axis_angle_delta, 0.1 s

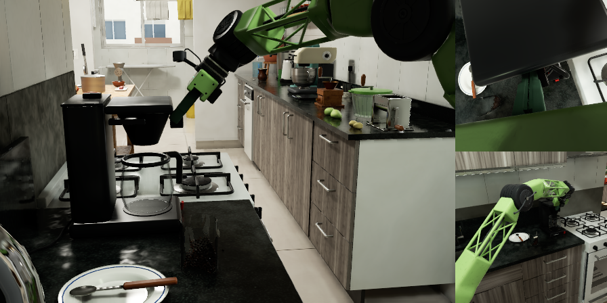R 1127 -134 240, 44 46 -77, 72 -70 0, 0. Base. Camera 323 553 428, 66 -72 -24, -74 -68 0

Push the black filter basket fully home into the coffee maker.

position: -1.0 -0.3 0.9; rotation: -0.12 -0.20 -0.97 0.3; gripper: 0.0
base: 0.0 0.0 0.0
